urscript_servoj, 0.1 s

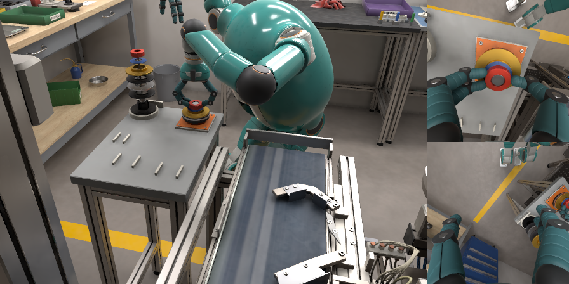R joints 26 145 38 114 -29 90 141, 317 -194 272, 0 0 -100, 0 100 0, 126, tips 0 -75 146, 12 74 147, -12 74 147. L joints 102 63 -55 130 -81 100 -123, 376 128 63, 0 0 -100, -82 57 0, 36, tips 0 28 130, 12 -24 131, -12 -25 131. Torso joints 382. Base. Camera 831 1094 597, -40 -75 -53, -88 47 0
servoj([0.4612, 2.5244, 0.6560, 1.9966, -0.5140, 1.5622, 2.4680]) # right
rq_move(0) # right
set_thumb([0.000, -0.075, 0.146]) # right
set_index([0.012, 0.074, 0.147]) # right
set_middle([-0.012, 0.074, 0.147]) # right
servoj([1.7828, 1.0940, -0.9520, 2.2716, -1.4086, 1.7534, -2.1531]) # left
rq_move(182) # left
set_thumb([0.000, 0.028, 0.130]) # left
set_index([0.012, -0.024, 0.131]) # left
set_middle([-0.012, -0.025, 0.131]) # left
set_torso([0.382])
set_base([0.000, 0.000, 0.0000])

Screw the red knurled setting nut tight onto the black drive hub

servoj([1.7833, 1.0921, -0.9535, 2.2694, -1.4086, 1.7544, -2.1530]) # left
rq_move(168) # left
set_thumb([0.000, 0.032, 0.130]) # left
set_index([0.012, -0.029, 0.131]) # left
set_middle([-0.012, -0.029, 0.131]) # left
set_base([0.000, 0.000, 0.0001])
